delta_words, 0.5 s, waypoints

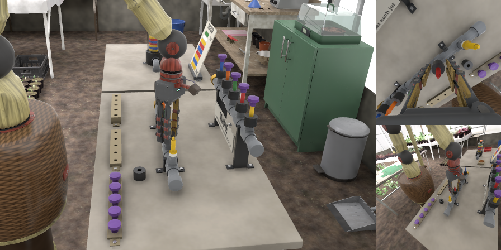R -33 593 1084, -1 100 0, -49 -1 -87, 46. Camera 697, 2 46 89, 100 -4 0

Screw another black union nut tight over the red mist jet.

R away 1 ccw 14 close 18
